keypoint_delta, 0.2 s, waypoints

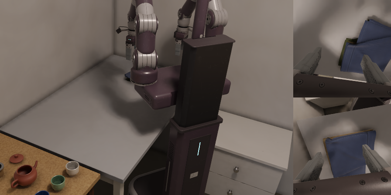R 248 738 1805, 0 100 -1, -40 -1 -91, 92. L -34 743 1718, 0 100 1, 41 -1 91, 94. Base. Camera 1767, 3 51 86, 100 -6 0

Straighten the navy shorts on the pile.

done
